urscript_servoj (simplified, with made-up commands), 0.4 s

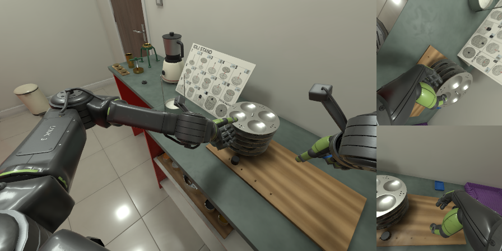R joints 108 48 -94 134 65 -103 138, 433 -182 216, 27 22 -94, 64 -77 1, 47, tips 15 16 124, 24 77 126, 6 77 126, -10 40 66, -21 39 60. L joints 85 38 -91 124 -142 65 51, 515 25 183, 78 -62 -7, -10 -23 97, 30, tips 15 -25 124, 21 -71 126, 4 -69 125, -12 -69 121, -27 -72 110. Torso joints 429. Base. Camera 101 28 543, 68 25 -69, 34 -94 0
right: servoj([1.8839, 0.8450, -1.6391, 2.3392, 1.1404, -1.7902, 2.4033])
right: rq_move(131)
right: set_thumb([0.015, 0.016, 0.124])
right: set_index([0.024, 0.077, 0.126])
right: set_middle([0.006, 0.077, 0.126])
right: set_ring([-0.010, 0.040, 0.066])
right: set_little([-0.021, 0.039, 0.060])
left: servoj([1.4783, 0.6688, -1.5849, 2.1673, -2.4792, 1.1432, 0.8982])
left: rq_move(176)
left: set_thumb([0.015, -0.025, 0.124])
left: set_index([0.021, -0.071, 0.126])
left: set_middle([0.004, -0.069, 0.125])
left: set_ring([-0.012, -0.069, 0.121])
left: set_little([-0.027, -0.072, 0.110])
set_torso([0.429])
set_base([0.000, 0.000, 0.0000])

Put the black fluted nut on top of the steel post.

right: servoj([1.8840, 0.8439, -1.6453, 2.3375, 1.1396, -1.7846, 2.4061])
right: set_thumb([0.015, 0.015, 0.124])
right: set_ring([-0.010, 0.041, 0.066])
left: servoj([1.5947, 0.7143, -1.4969, 2.2104, -2.2608, 1.2482, 0.9583])
left: rq_move(160)
left: set_thumb([0.015, -0.022, 0.124])
left: set_index([0.021, -0.072, 0.126])
left: set_middle([0.004, -0.072, 0.125])
left: set_ring([-0.012, -0.072, 0.121])
left: set_little([-0.027, -0.075, 0.109])
set_torso([0.430])
set_base([0.000, 0.000, 0.0002])
